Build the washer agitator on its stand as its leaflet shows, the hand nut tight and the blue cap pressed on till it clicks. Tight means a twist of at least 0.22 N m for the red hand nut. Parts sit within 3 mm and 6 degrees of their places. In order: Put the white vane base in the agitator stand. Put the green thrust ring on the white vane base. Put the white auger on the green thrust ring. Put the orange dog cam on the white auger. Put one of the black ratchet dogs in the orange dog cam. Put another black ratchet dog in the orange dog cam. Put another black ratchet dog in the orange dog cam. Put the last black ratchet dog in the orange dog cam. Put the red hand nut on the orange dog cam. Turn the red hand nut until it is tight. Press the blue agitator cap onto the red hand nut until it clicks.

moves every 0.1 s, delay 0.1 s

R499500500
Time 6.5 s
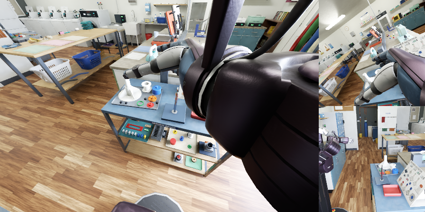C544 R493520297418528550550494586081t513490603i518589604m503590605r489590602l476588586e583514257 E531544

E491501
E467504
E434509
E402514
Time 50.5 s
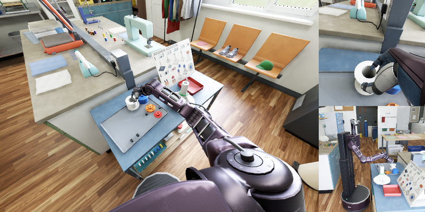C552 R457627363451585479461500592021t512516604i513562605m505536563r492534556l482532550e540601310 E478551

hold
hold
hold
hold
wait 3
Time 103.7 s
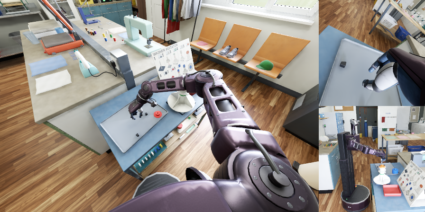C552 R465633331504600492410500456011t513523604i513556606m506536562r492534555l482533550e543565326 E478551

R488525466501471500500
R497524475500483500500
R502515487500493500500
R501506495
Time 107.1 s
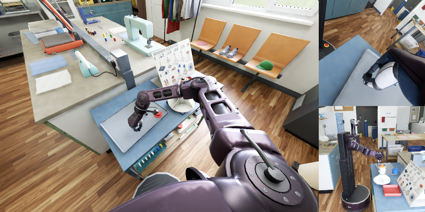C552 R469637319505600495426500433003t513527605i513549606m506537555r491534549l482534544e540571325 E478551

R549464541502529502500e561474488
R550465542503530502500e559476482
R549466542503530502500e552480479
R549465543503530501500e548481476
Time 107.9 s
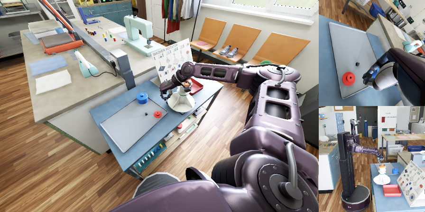C552 R508609353498600503400498509004t513527605i513549606m506538554r491535548l482534544e580553311 E478551

R549466543504531499500
R548466542504530499500
R548466542504530498500e507489492
R546470541504529497500e502489497
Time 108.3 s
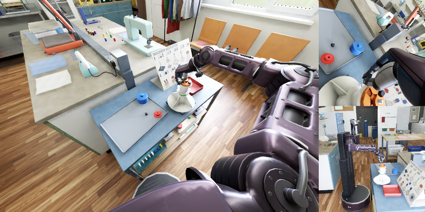C552 R529595371501600508413497550004t513527605i513549606m506538554r491535548l482534544e587549305 E478551

R536490533503523498500e498495502
R524512522502515498500
R512525511501508498500
R503525504501503499500
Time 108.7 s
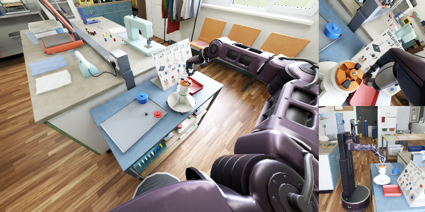C552 R543593383506599510431497572004t513527605i513549606m506538554r491535548l482534544e588547304 E478551

R499516500
hold
hold
R499500498
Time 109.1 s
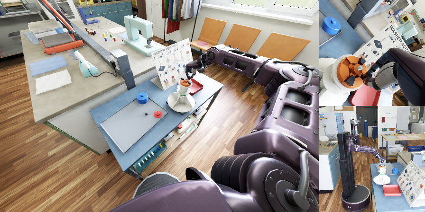C552 R543599384507599510432497573004t513527605i513549606m506538554r491535548l482534544e587549305 E478551

hold
R499500499500501500500
R499501500499502502500
R499502500498502502500
R499502500
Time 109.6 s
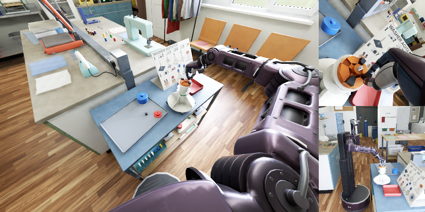C552 R543599384505599509433497574004t513527605i513549606m506538554r491535548l482534544e587549305 E478551

R499501499
R498501498t502509497r500501500
R498500497500500501500
R498500497499500502500
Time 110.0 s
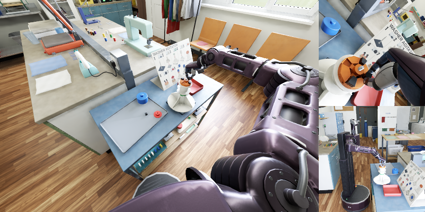C552 R543600384505600508433497575004t513527604i513549606m506538554r491535548l482534544e587549305 E478551

R499500499497500504500
R500500500493500507500
R501501501491500509500
R501502502491500510500
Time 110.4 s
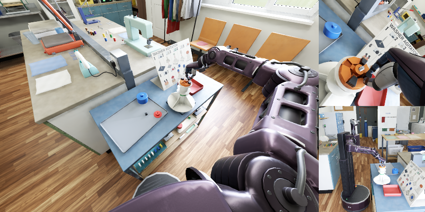C552 R542601383498600502434497575004t513527604i513549606m506538554r491536548l482534544e587550306 E478551

R501502502494500507500
hold
R500500499499500501500
hold
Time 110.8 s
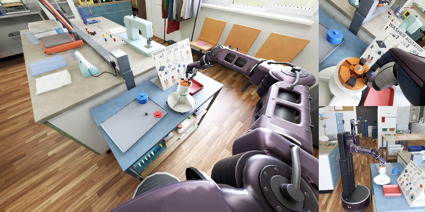C552 R543601384489599495434497575004t514527604i513549606m506538554r491536548l482534544e585551308 E478551

R499500499
hold
hold
R499501499t500504499i500495499
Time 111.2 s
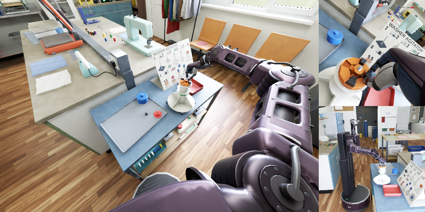C552 R543601384489599494434497575004t514527604i513549606m506538554r491536548l482534544e584551308 E478551

Rt500499500i500499500
Rt500498500i500502500
Rt500496500i499504499
R500494499t500496500i499505500
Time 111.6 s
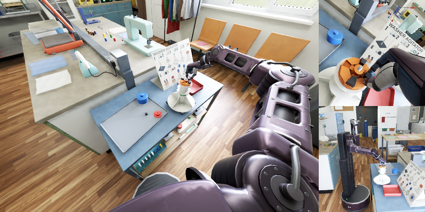C552 R543601384489599494434497575006t513525604i513550606m506538554r491536548l482534544e584551308 E478551

R500487499
R499484499t500499500i499504500m500500501r500500501l500500501
R499486499t500501500i500502499m500498503
R499491498m500499503r500497503l501499505
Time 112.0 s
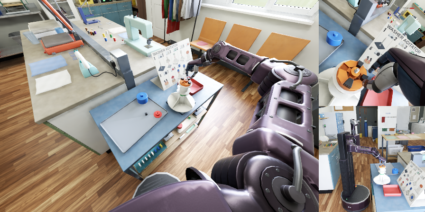C552 R543597384489599494434497575011t513522604i512555606m506538554r491536549l482534544e585550307 E478551

Rm500498504r500498503
Rt499501500m499500505r500500502l500500503
Ri500499500r500500502l500500501
Ri500499500m500501503l500500501
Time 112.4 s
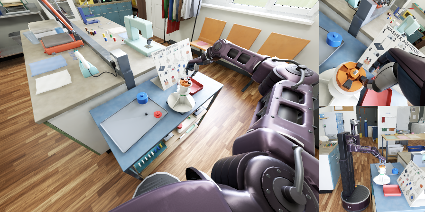C552 R543595384489599494434497575010t513524604i513556605m505536560r492534552l482534548e585550307 E478551

R492496496500501499500t500499500i500500501r500500502
R479490490500503499500i500501500r500500502e502491497
R462494482500506499500
R448509475500508499500
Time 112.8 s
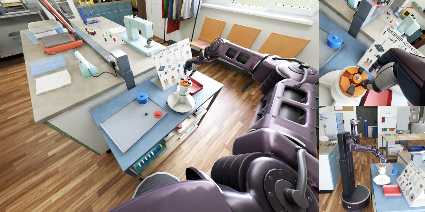C552 R538593382490599495436498577011t513523604i513556605m506536562r492534555l482534549e585549307 E478551

R442527472500509499500r500500501l500499501
R443539473500508499500
R445546474500508500500
R448548475500508500500e474511520
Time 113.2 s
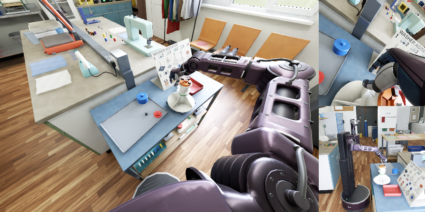C552 R516605372492600496445499584011t513523604i513556605m506537562r492534556l482533550e582548309 E478551

R450549476500508500500
R450550476500508500500
R451551477500508500500
R452550478500508499500
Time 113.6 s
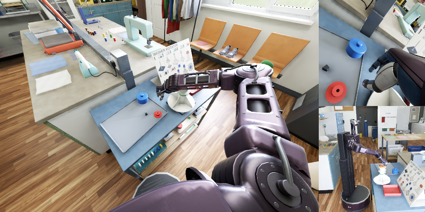C552 R496626362492600496454500589011t513523604i513556605m506537562r492534556l482533550e570555318 E478551

R459544481500506499500e460532511
R470535486e469525506
R483523491501502500500e482516502
R493510495
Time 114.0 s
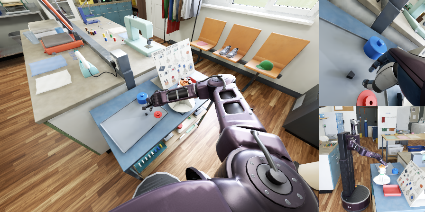C552 R481642356493600496461501592011t513523604i513556605m506537562r492534556l482533550e555568323 E478551

R498502498
hold
hold
R495508497
R490516495
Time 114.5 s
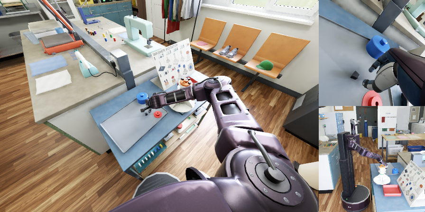C552 R480644355492600497461500592011t513523604i513556605m506537562r492534556l482533550e552570323 E478551

R488519494
R490515496
R494509496
hold
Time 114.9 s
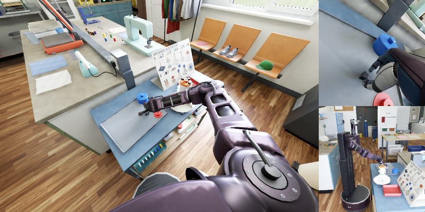C552 R476650354492600497461500592011t513523604i513556605m506537562r492534556l482533550e548575322 E478551

hold
R500500499
hold
Rt500504500i500496500
hold
R499500499t500504500i500496500
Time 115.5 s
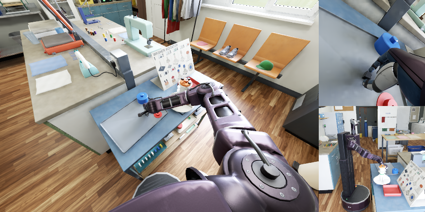C552 R476652353492600497461500592010t513524604i513555605m506537562r492534556l482533550e547576322 E478551

Rt500504500i500495500
hold
hold
Rt501503499i501496499r500500499l501500499
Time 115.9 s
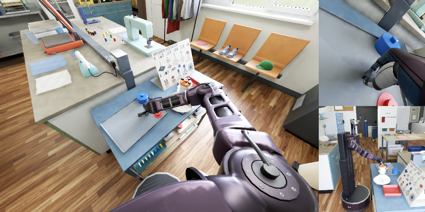C552 R476652353492600497461500592003t513528605i513551606m506537562r492534556l482533550e547576322 E478551

Rt500506498i501494498m500500497r500500497l501500498
Rt500507498i501492498
Rt500507498l500500498
Rt501507498i501493498m500500497r500500498l500500498
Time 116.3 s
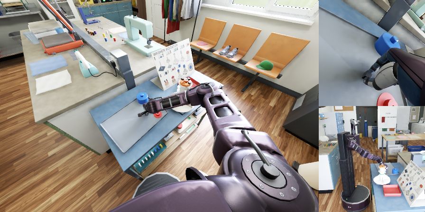C552 R476652353492600497461500592002t513528604i513549606m506537559r492534553l482533548e547576322 E478551

Rr500500498
Rt501508498m500500497r500500498l501501498
Rr500500498
R500495499m500500498r500501498l500501498
R500486499
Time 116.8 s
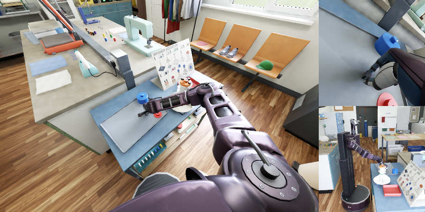C552 R476652353492600497461500592002t513529604i513549606m506537556r492534551l483533546e547576322 E478551

R503473501500500501500
R510459503500499501500e519471503
R522451507499496502500i501492497m500501499r500501499l500501499
R536449512498494503500
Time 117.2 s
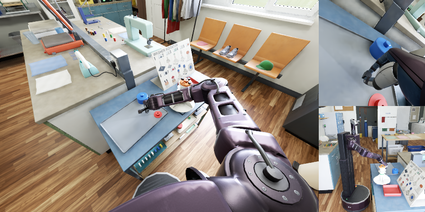C552 R478642354491600497461499592002t513529604i513550606m506537555r492534549l482534544e552570323 E478551

R546451516498492504500
R550452518498491505500
R551453518497491505500
R551452519497491505500
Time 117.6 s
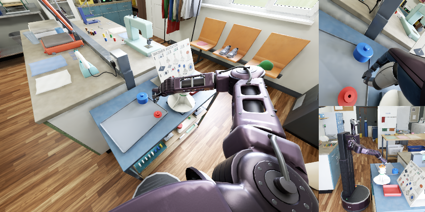C552 R494622360487599494452499588003t513529604i513549605m506538554r492535548l482535544e570556318 E478551

R550452519498491505500
R550452519498491504500
R550453518497491504500
R550454518496491504500
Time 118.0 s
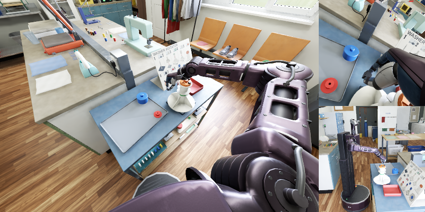C552 R514603368481598489442498582003t513529604i513549605m506538554r492535548l482535544e584549308 E478551

R543469516497492504500
R531495511498494503500e500500500
R517516506499496501500
R507524503
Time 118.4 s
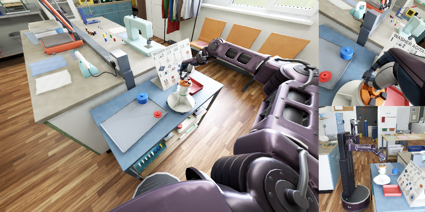C552 R532592374477596482434498575003t513529604i513549605m506538554r492535548l482535544e586548306 E478551

R501521500
hold
R499502498
hold
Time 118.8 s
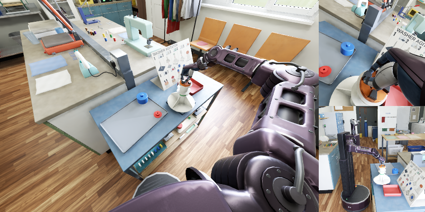C552 R534599375477596482433498574003t513529604i513549605m506538554r492535548l482535544e586550306 E478551

hold
R499500499501501499500
R499501500501502498500
R499502499501502498500
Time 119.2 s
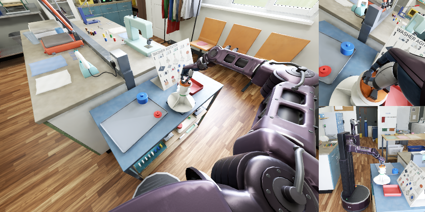C552 R534599375478596482433498574003t513529604i513549605m506538554r492535548l482535544e586550306 E478551

R499502499
R500501500
R501501501
R501500501501500499500
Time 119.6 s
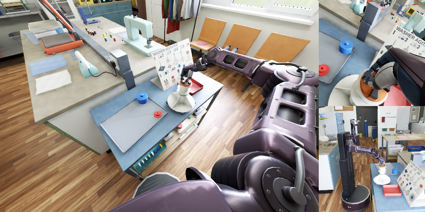C552 R534600375479596483435499576003t513529604i513549605m506538554r492535548l482535544e586550306 E478551

R500499500502500498500
R499499498505500494500
R498500497508500491500
R496501496509500491500
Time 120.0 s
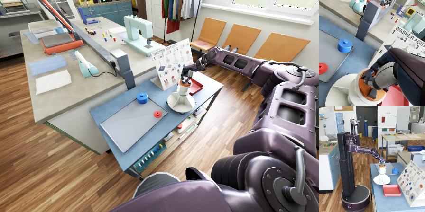C552 R534601376483598486434499576003t513529604i513549605m506538554r492535548l482535544e587550306 E478551

R496501496509500492500
R497500497505500495500
R498500498502500497500
hold
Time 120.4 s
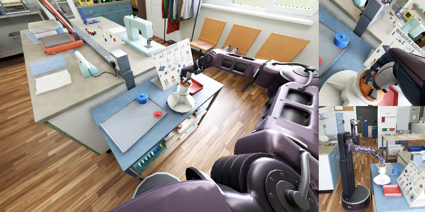C552 R534601375493600497434498575003t513529604i513549605m506538554r492535548l482535544e588549304 E478551

R499500499
hold
hold
hold
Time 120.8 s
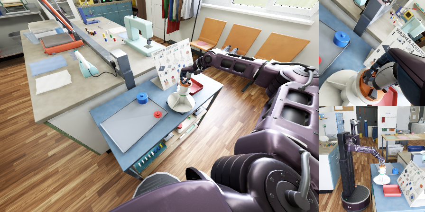C552 R534601375494600497434498575003t513529604i513549605m506538554r492535548l482535544e588549304 E478551

R499501499
hold
hold
R500502499t501504499i501497499
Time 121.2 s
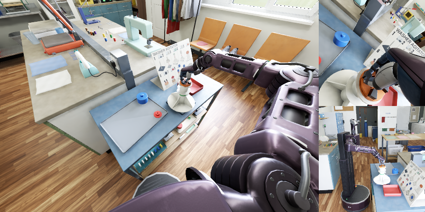C552 R534601375494600497434498575003t513529604i513549605m506538554r492535548l482535544e588549304 E478551

Rt501500500i500499500
Rt500498500i500502500
R499501499t500495500i500504500
R499495499
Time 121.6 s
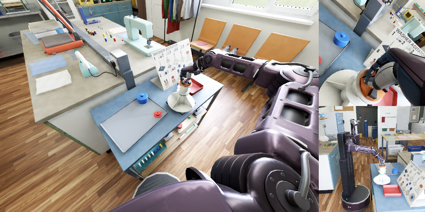C552 R534601375494600498434498575004t513528604i513550605m506538554r492535548l482535544e588549304 E478551

R499488499i499503500
R499484499i499502500m500500501r500500501l500500501
R499485499m500499504r500499504l500498502
R499491499m500500504l500499502
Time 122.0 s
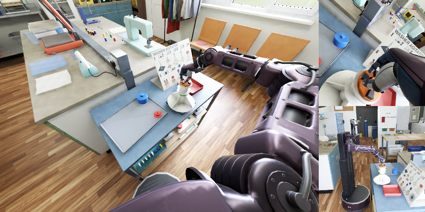C552 R534598375494600497434498575010t513524604i513554605m506538554r492535549l482535544e588548304 E478551

R499496499m499499505r500500503l501498503
Rm499500504r500500503
Rm500499503r500500502l501499502
Rm500500502r500500502
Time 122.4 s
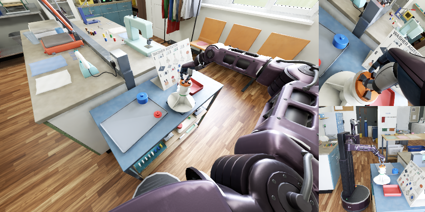C552 R534596375494600497434498575010t513524604i513555605m505537560r492534553l482532547e588548304 E478551

Rl500500501
Rl500500501
R499499499m500500501r500499501l500500501
hold
Rl500500501
R499499499
Rl500501501
hold
Rt500499501i500502501
Rt499492502i500510502m499501510
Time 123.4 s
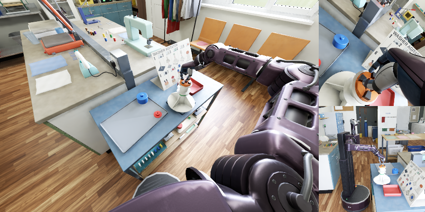C552 R534596375494600497434498575010t513524604i513555605m505536562r492533556l482533550e588548304 E478551

Rt499480502i503521502m499509527
Rt500472499i506525499m499533539
Rt501475497i505522497m500550531
Ri505513497m501538514
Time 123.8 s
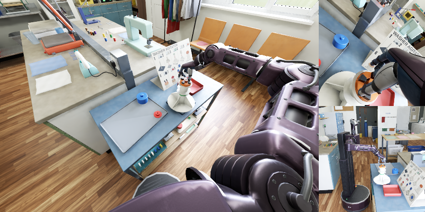C552 R534596375494600497434498575054t512500606i517579607m504555599r492533556l482533550e588548304 E478551

Rt500493498m501524502
hold
hold
hold
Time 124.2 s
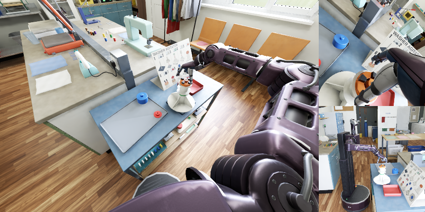C552 R534596375494600497434498575081t513490603i520589604m505589606r492533556l482533550e588548304 E478551

R487501493500502500500t500516501i500488501m500488500
R474504485500505499500
R460516477501507498500t500513500i500488500m500490499e493495506
R453529473501509498500t500510500i500490500m500489500e487499512
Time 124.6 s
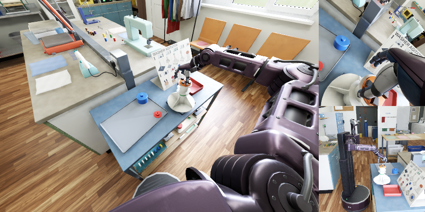C552 R527597371495600498438499578062t513504605i520577606m505579606r492533556l482533550e588547304 E478551

R450538471501509498500i500490500m500489500
R452542472501510498500t500506500i500499500m500498500
R456548475501509498500t500510499i500498500m500499499r500500498l500500498
R460552477501508499500t500501500m500498500r499500500l500500499
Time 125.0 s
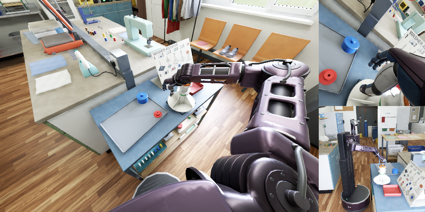C552 R508612361499600499448500585045t513512605i520570606m505571605r492533556l482533550e581548311 E478551

R466556481500507499500t500503500i500495500m500494500r500501499l500500499
R473556484500505499500t500496500i500498500m500497500r500500501l500500501
R483547490501503500500e476527509
R492534494r500500501
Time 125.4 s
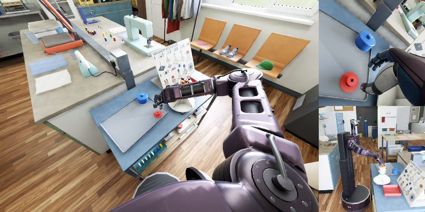C552 R496634354500600499455501589040t513514604i520566606m505566605r492534555l482533550e568560319 E478551

R498518497
R500507498500501500500
hold
hold
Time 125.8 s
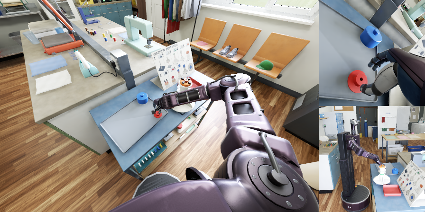C552 R495642353500600500456500590042t513512604i520566606m505567605r492534556l482533550e564565320 E478551

R500510500
R500520500500499500500
R500525500
R500521500
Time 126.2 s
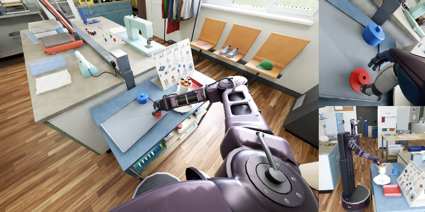C552 R495647353500600500456500590042t513512604i520566606m505567605r492534556l482533550e563568320 E478551

R499512499
hold
R499500499
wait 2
R500499499t500505500i500495500m500495500
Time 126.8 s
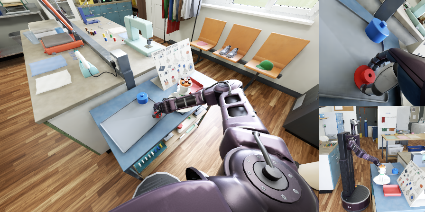C552 R495651353500600500456500590042t513512604i520566606m505567605r492534556l482533550e562572319 E478551

hold
R500500499t500505500i500494500m500495500
R500500499t500504500i500494500m500495500
Rt500504500i500494500m500495500
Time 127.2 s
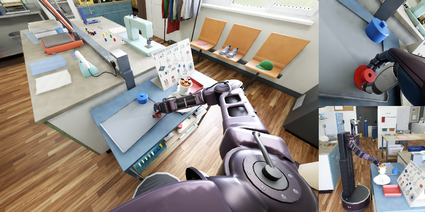C552 R495651353500600500456500590031t513517604i520560606m505561605r492534556l482533550e562572319 E478551

Ri500494500m500495500
Rt500501500m500495500
Rt500499500i500499499m500495500
Rt500504500i499496499m500499500
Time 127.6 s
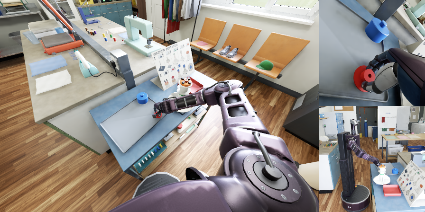C552 R495651353500600500456500590025t513518605i520556606m505556605r492534556l482533550e562572319 E478551

Rt501512497i499494498m500498498r500500498l500500499
Rt501516496i499493498m500497498l501500498
Ri499493498m500496498r500500497
R499495499i499491498m500494498l501500498
